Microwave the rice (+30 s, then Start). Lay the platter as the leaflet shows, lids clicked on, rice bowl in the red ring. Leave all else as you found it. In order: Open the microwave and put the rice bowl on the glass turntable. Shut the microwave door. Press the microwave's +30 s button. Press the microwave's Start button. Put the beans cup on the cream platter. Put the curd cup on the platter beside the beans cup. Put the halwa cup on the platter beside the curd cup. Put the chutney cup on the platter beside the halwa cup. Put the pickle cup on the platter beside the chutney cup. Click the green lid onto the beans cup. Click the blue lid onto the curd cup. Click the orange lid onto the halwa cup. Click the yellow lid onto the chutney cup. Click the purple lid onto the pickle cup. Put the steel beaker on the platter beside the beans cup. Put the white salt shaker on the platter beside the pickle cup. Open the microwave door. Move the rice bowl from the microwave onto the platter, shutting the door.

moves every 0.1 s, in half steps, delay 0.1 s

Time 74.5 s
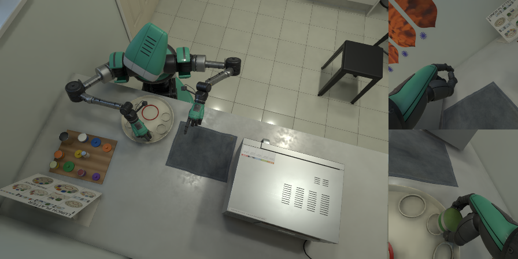C569 R428862387499600500562500421052t515514624i524581625m506581625r490543556l478541551e329819433 L494823381487589456526545585000t533422595i529390621m505460564r490462559l478462554e558827481

R598500552500482500500e563480460
R582496543501484498500
R560496534501488498500
R529498518
hold
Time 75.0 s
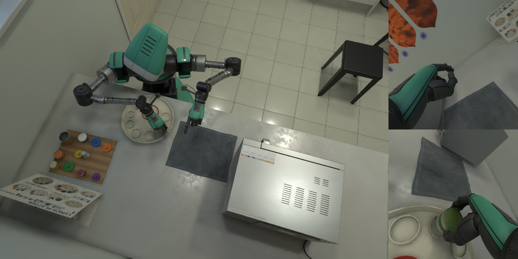C569 R448862399499600500572501430052t515514624i524581625m506581625r490543556l478541551e344815424 L494823381487589456526545585000t533422595i529390621m505460564r490462559l478462554e558827481

R500500500
hold
hold
hold
hold
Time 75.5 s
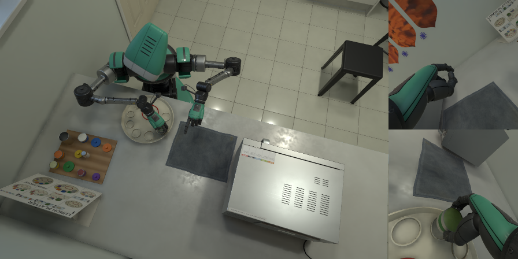C569 R448863399499600500571500430052t515514624i524581625m506581625r490543556l478541551e345815424 L494823381487589456526545585000t533422595i529390621m505460564r490462559l478462554e558827481

hold
hold
hold
hold
hold
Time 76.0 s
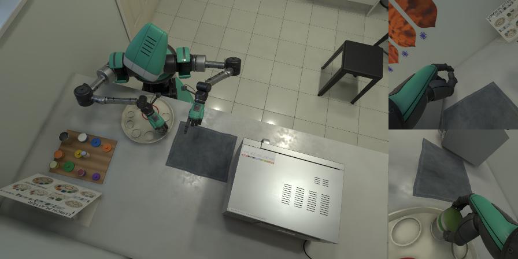C569 R448863399499600500571500430052t515514624i524581625m506581625r490543556l478541551e345815424 L494823381487589456526545585000t533422595i529390621m505460564r490462559l478462554e558827481

hold
hold
hold
hold
hold
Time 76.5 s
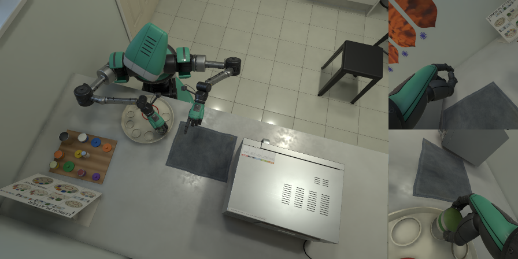C569 R448863399499600500571500430052t515514624i524581625m506581625r490543556l478541551e345815424 L494823381487589456526545585000t533422595i529390621m505460564r490462559l478462554e558827481

hold
hold
hold
hold
hold
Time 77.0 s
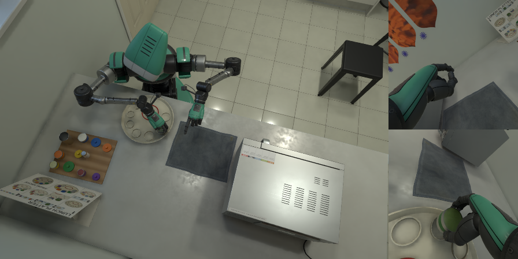C569 R448863399499600500571500430052t515514624i524581625m506581625r490543556l478541551e345815424 L494823381487589456526545585000t533422595i529390621m505460564r490462559l478462554e558827481

hold
hold
hold
hold
R495510502
R490520505
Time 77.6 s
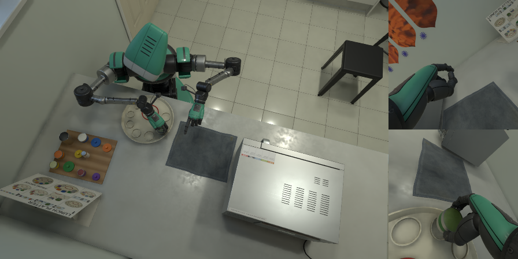C569 R448863399499600500571500430052t515514624i524581625m506581625r490543556l478541551e345815424 L494823381487589456526545585000t533422595i529390621m505460564r490462559l478462554e558827481

R487526506
R489526506
R494522504
R497518501
R500516500
